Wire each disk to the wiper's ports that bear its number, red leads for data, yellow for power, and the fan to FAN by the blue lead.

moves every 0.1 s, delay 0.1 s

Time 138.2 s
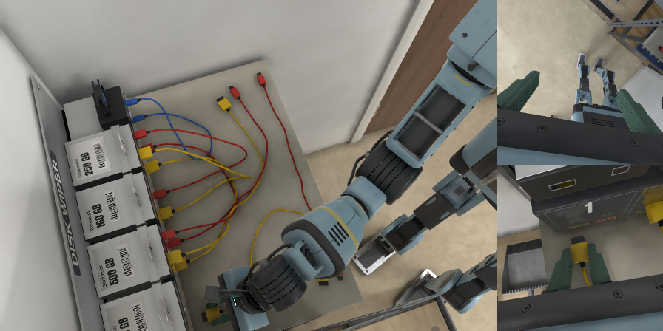C569 R482748264445582482467500595023e566716328 L619665231500600500433500574110e679631188

hold
hold
hold
R500500500
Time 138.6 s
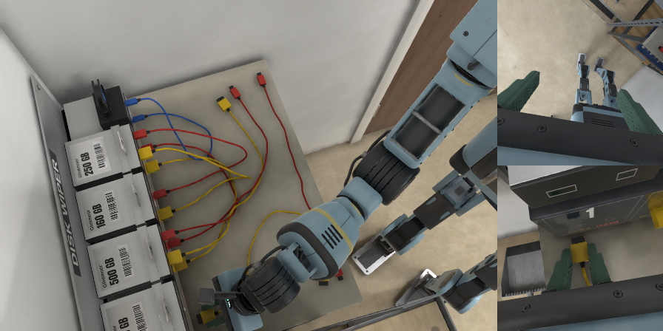C569 R480749264446582481467500595023e565715328 L620665231500600500433500574110e679631188

hold
R498498500500500501500
R496496500499500502500
R494496500
R495498500
R494500499
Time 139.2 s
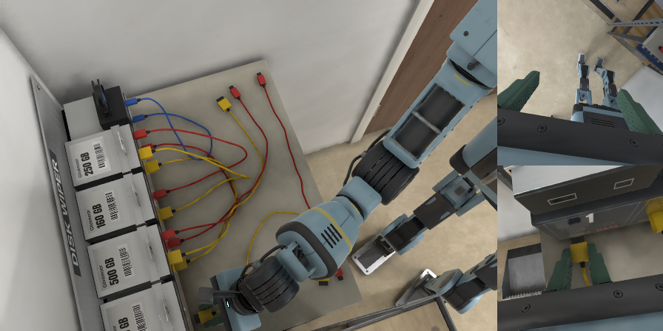C569 R479748264444581481467500595023e564715328 L620665231500600500433500574110e679631188

R493502499
R491502498
R490501497
R489502497
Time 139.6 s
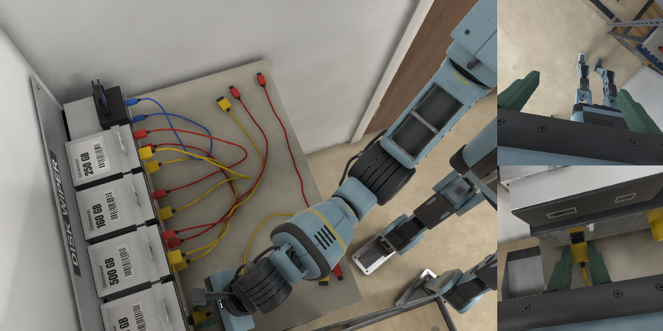C569 R476748263444581481467500595023e562713327 L620665231500600500433500574110e679631188

R486502496
R483503496
R482503495
R485503496
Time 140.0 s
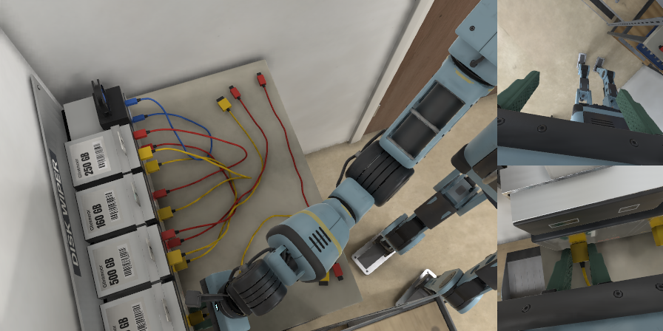C569 R474748262445582481467500595023e560710326 L621665232499600500433500574110e679631188

hold
hold
R491502498
R497501500
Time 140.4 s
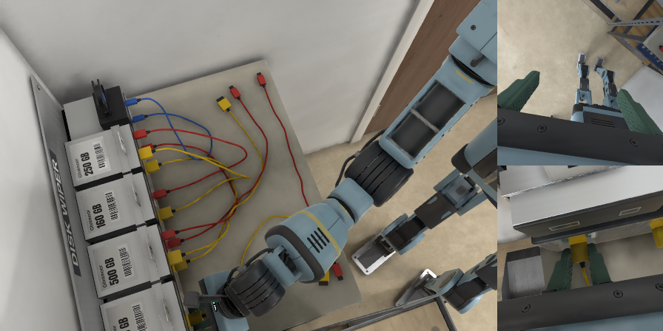C569 R474748262446582482467500595023e559710325 L621665232499600500433500574110e679631188

R500501500
R501501501
R501500501
hold
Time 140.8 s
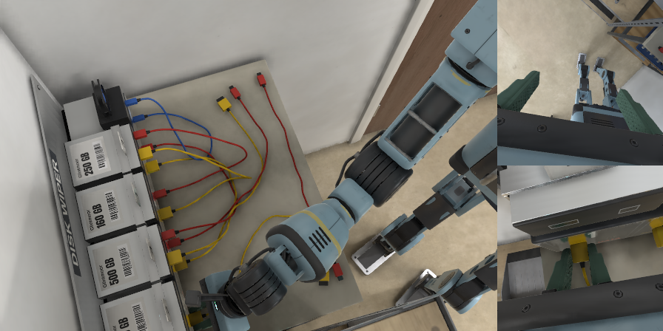C569 R474748262444581481467500595023e561712326 L619665231500600500433500574110e679631188

hold
R501500501501500500510
hold
R501500500
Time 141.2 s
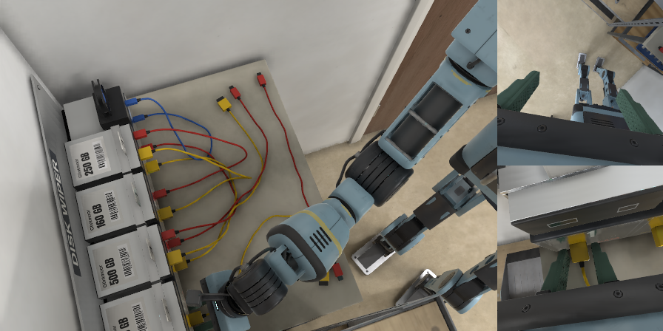C569 R475748263444581481468500595033e561712327 L619665231500600500433500574110e679631188

hold
R501498500
R503494501
R506487502
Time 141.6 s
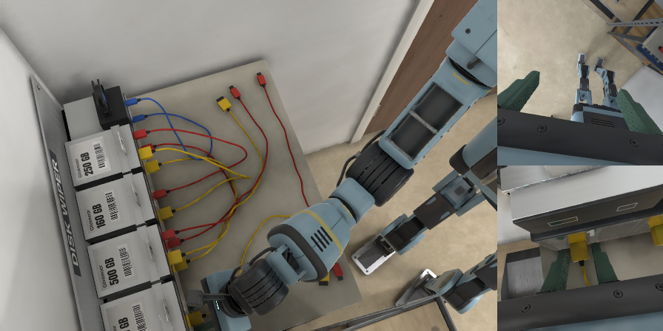C569 R475748263444581481467499595033e561712327 L619665231500600500433500574110e679631188

R510478503
R514468504
R517461505
R520462506500496500500
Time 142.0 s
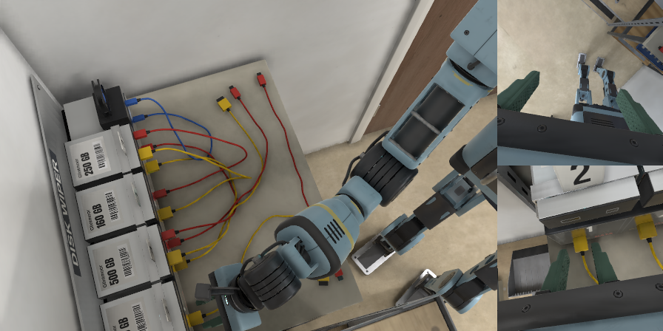C569 R480736265444581481467500595033e564714327 L619665231500600500433500574110e679631188

R524468507500490500500
R528479509500483499500
R530491510501475499500
R533501511501470499500
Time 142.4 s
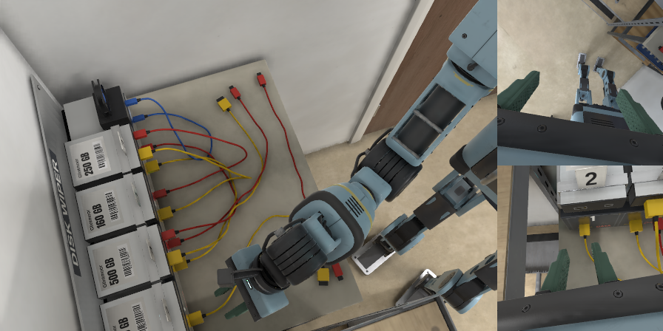C569 R491724268449581470450500586033e567717330 L620665231500600500433500574110e679631188

R535507512501468499500
R535511513501467499500
R535515513500466499500
R536519514500466499500
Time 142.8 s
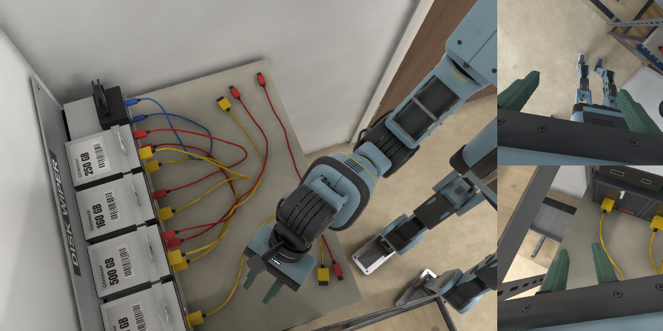C569 R506727274469581451415499553033e570723345 L620665231500600500433500574110e679631188

R536523515501466499500
R536526515501467499500
R536528515500467499500
R536527516500469499500
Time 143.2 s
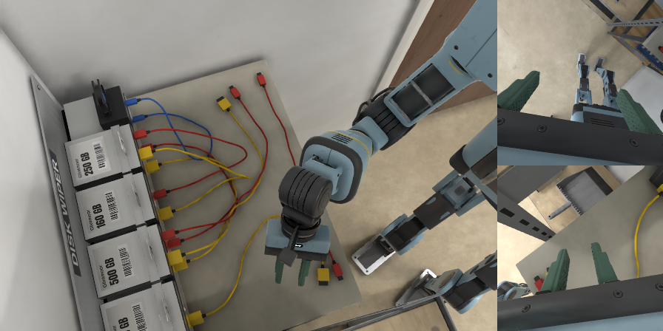C569 R522737280497582443400499505033e571726361 L620665231500600500433500574110e679631188

R535523517501473499500
R530518515501480499500
R521512511500488499500e509501512
R513507506e508502506
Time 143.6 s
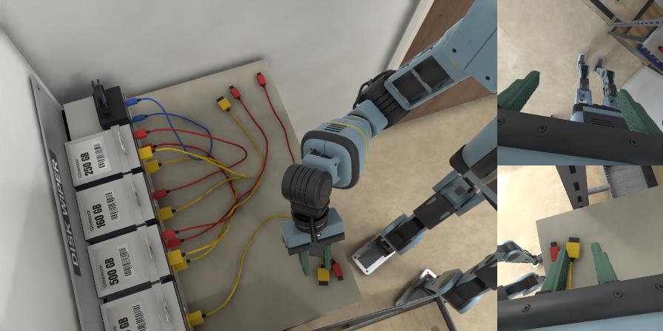C569 R536747287518582446405500469033e573726373 L620665231500600500433500574110e679631188

R505503502500498500500e503501502
hold
R499499500
hold
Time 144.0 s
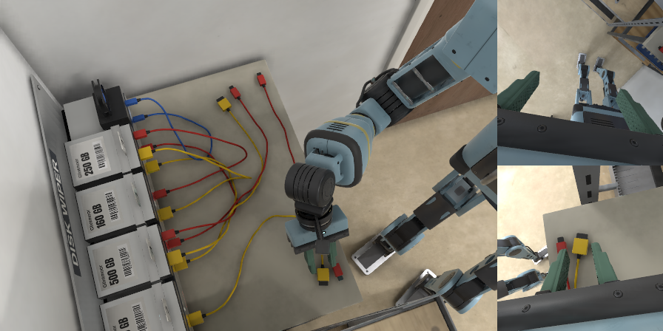C569 R538748288519582446406500466033e575727374 L619665231500600500433500574110e679631188

R501502496500506500497
R501505489500515500500
R502507484500521500500
R501507483500523500500
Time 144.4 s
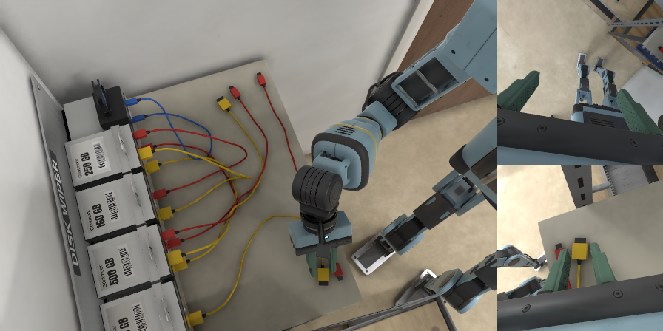C569 R538749285511582444402500481030e578728373 L619665231500600500433500574110e679631188

R501508488500518500500
R500511495
R500511501
R500508506
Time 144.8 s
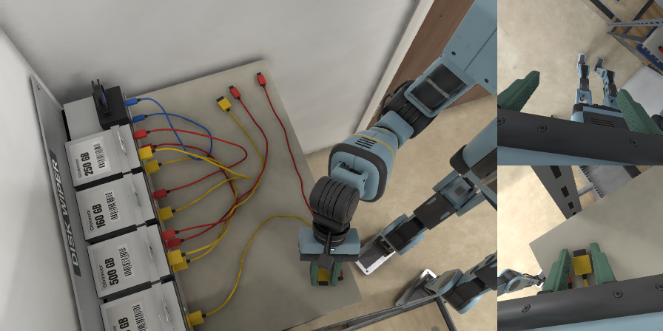C569 R538753281500582443400501501030e586730370 L620665231500600500433500574110e679631188

R500503509
R500500509
R500500507
hold
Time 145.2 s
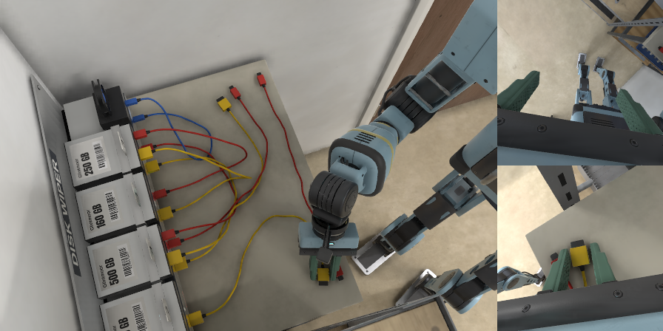C569 R538755285500582443400501501030e587730373 L620665231500600500433500574110e679631188

hold
hold
R500500500500500500470
hold
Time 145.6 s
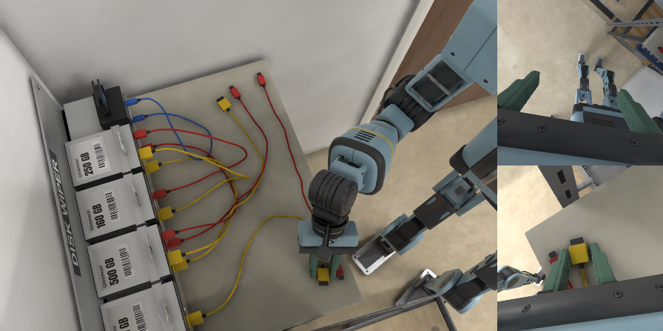C569 R538755285500582443400501501028e587730373 L620665231500600500433500574110e679631188

hold
hold
R500497500
R500493500
R495488502500504500500e501500496
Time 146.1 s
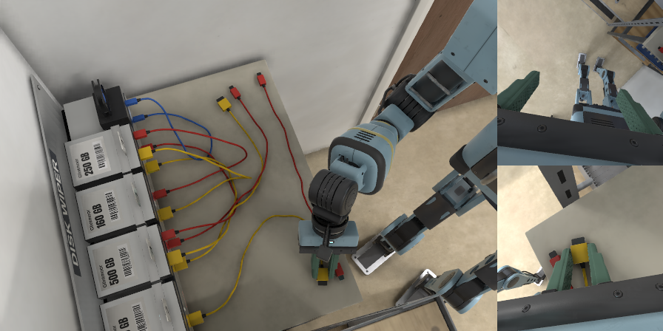C569 R538754285500582443400501501022e587730373 L620665231500600500433500574110e679631188

R486483506500509500500e500500494
R475479511500515500500e497500494
R463477517500522500500e495500492
R454475521500527501500e492500488
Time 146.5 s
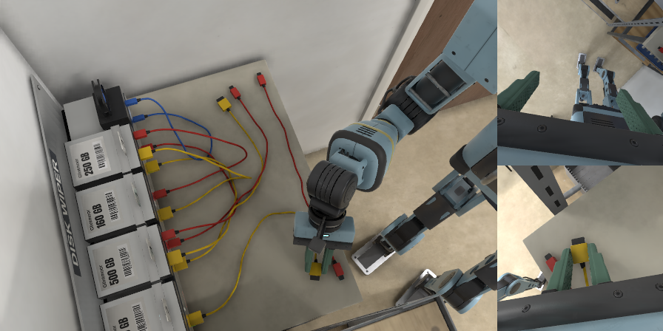C569 R532747288493582443401501514022e587730371 L620665231500600500433500574110e679631188

R451473523501529501500e488499484
R451473523501530500500
R450471524500531501500
R450475525500531501500
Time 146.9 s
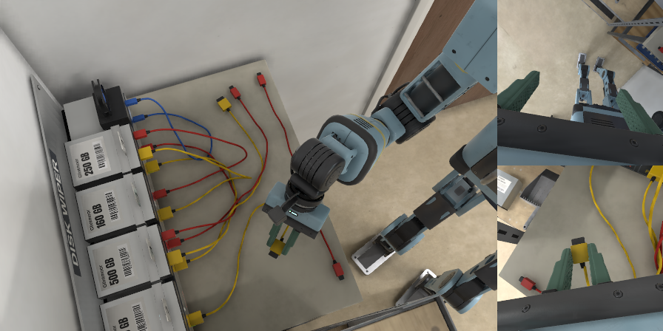C569 R512736297470582452416501554022e582729365 L620665231500600500433500574110e679631188

R450478526500531500500
R450483526500529500500
R450488526501525501500
R451495525501519501500
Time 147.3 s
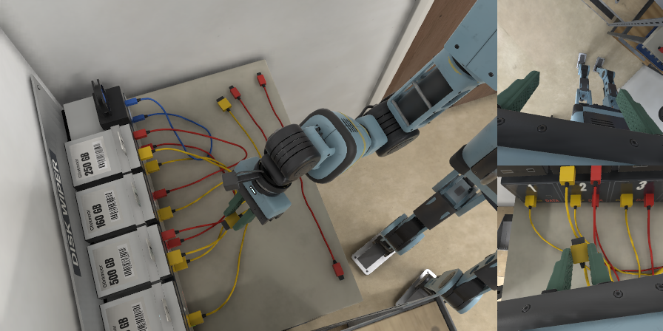C569 R490726308452582470449501586022e571726356 L620665231500600500433500574110e679631188

R453503522501512501500
R459508516500506500500
R466511508
R476510502
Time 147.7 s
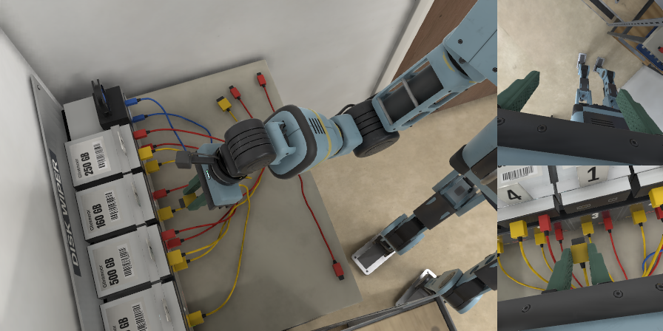C569 R469726317447583482468500595022e560721354 L619665231500600500433500574110e679631188

R486506498
R493502497
hold
hold
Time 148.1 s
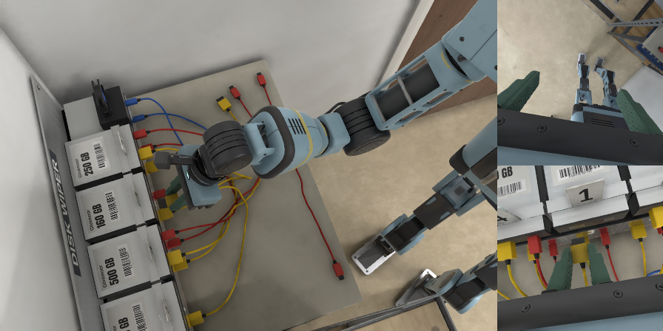C569 R462729317447583481468501595022e556718354 L619665231500600500433500574110e679631188

R501501500
hold
hold
R497498500500500501500
R495497500
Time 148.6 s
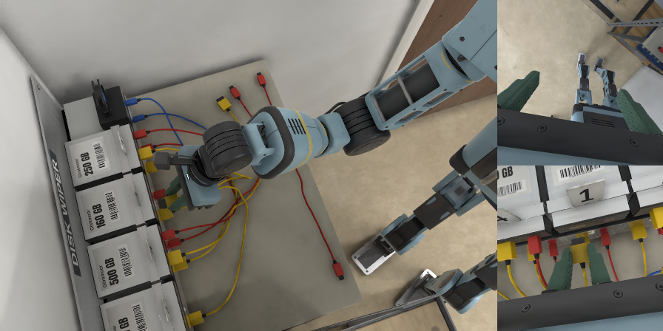C569 R462729317447582481468500595022e556718354 L620665231500600500433500574110e679631188

R494497500
R494499499
R493500499
R493502498
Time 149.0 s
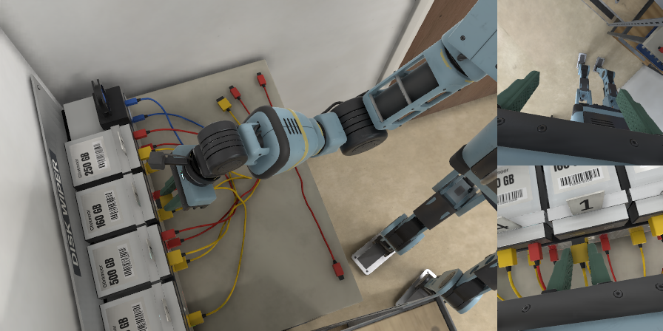C569 R459729317446582481468500595022e554717353 L619665231500600500433500574110e679631188

R492502498
R490501497
R488502497
R485503496
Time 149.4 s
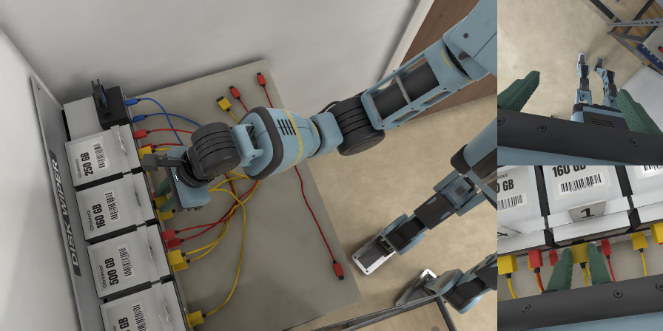C569 R457729316447583482468500595022e552715353 L620665231499600500433500574110e679631188

R482503495500500502500
R481504495
R484504496
hold
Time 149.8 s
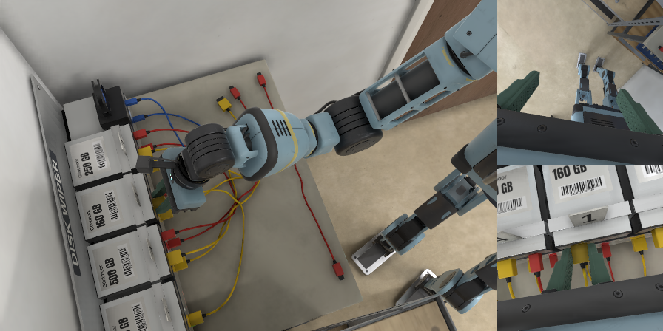C569 R456729316448584482467500595023e549713352 L621665232499600500433500574110e679631188

hold
R491503498
R497502500
R500501500
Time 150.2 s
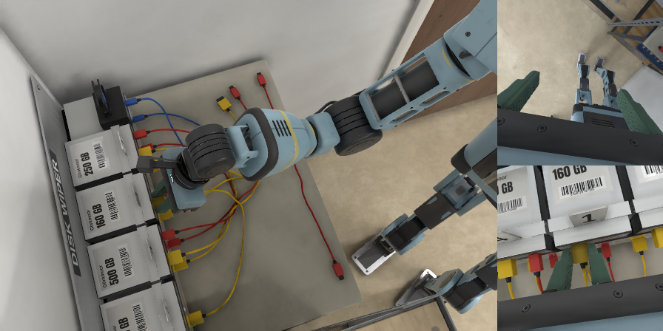C569 R456729316448583482467500595022e550714352 L620665231500600500433500574110e679631188

R501501500
R501501500
hold
hold
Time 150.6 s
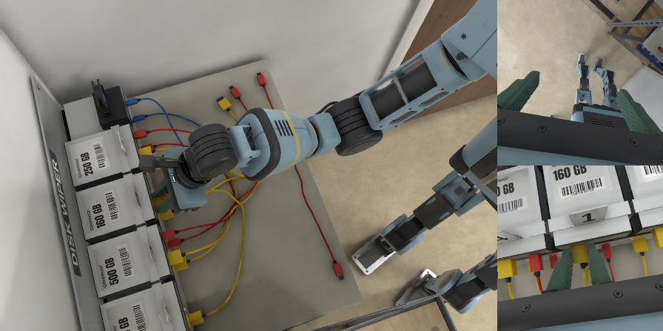C569 R456729316446582481467500595022e551715352 L619665231500600500433500574110e679631188

R501501500500500500510
hold
hold
hold
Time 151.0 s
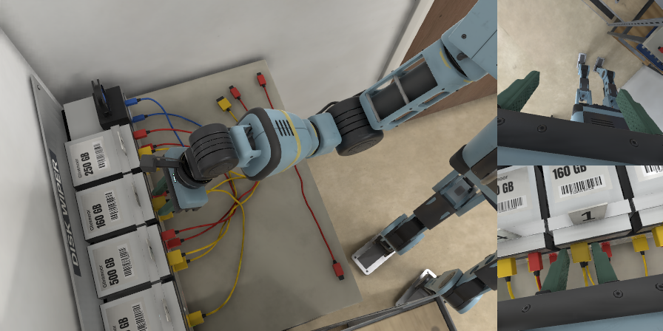C569 R456729316446582481467500595032e551715353 L620665231500600500433500574110e679631188

R500499500
R502496501
R505492502500500500497
R512488504
R519486508500502500494
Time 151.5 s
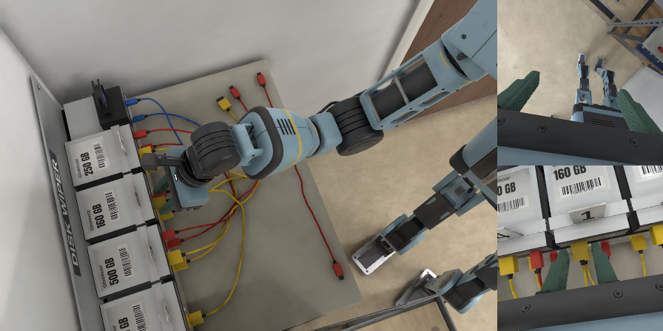C569 R457727316446582481467500595030e552716353 L619665231500600500433500574110e679631188

R527490518500507500500
R532498530500514500500
R531503542500522500500
R529507550500529500500e531515503
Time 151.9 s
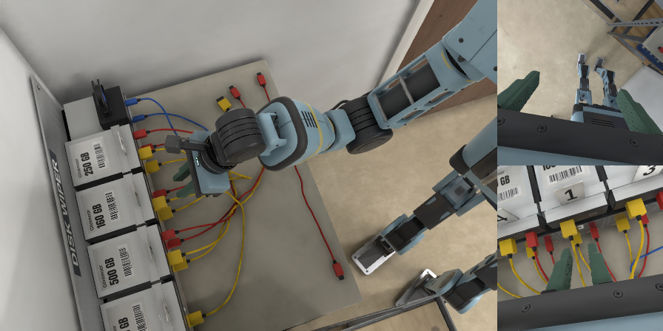C569 R468723325444582487478500598024e559720356 L619665231500600500433500574110e679631188

R528511554500533500500
R529515555500534500500
R529519556501534500500
R529524555501533500500
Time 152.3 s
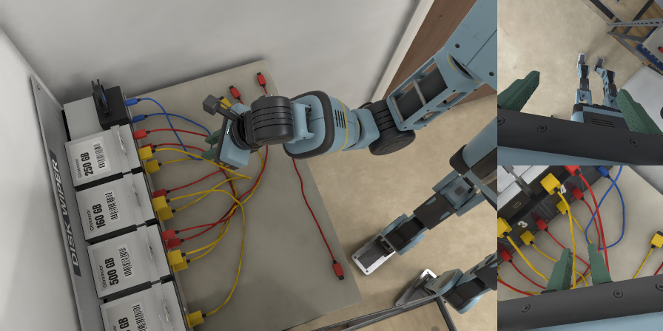C569 R480728347444582513524501597024e573726357 L620665231500600500433500574110e679631188

R529527554500533500500
R529526553500533501500
R530524554501533500500
R531521554501533500500e513502502
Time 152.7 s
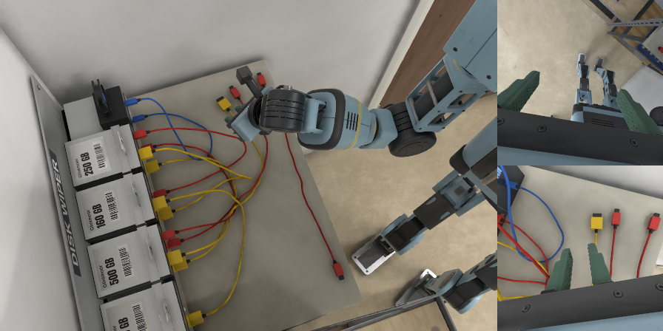C569 R493739371458582539568501573024e585729358 L620665231500600500433500574110e679631188

R530519551500529500500e511502506
R527516546500522500500
R521512535500514500500
R513508521500506500500
